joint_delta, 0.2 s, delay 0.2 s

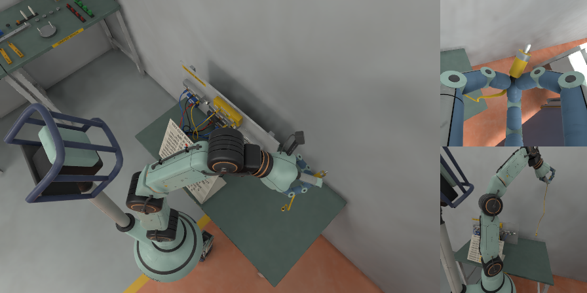R joints 66 -4 49 0 76 88, 215 -410 1650, 29 -78 -55, -90 -42 12, 0, tips 0 -13 132, 10 5 132, 0 1 133. Torso joints 304. Base. Camera -56 -312 2278, 37 21 -90, 46 -89 -2

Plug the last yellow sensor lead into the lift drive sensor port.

R499500499499500501499t500507495i490494492m510493491
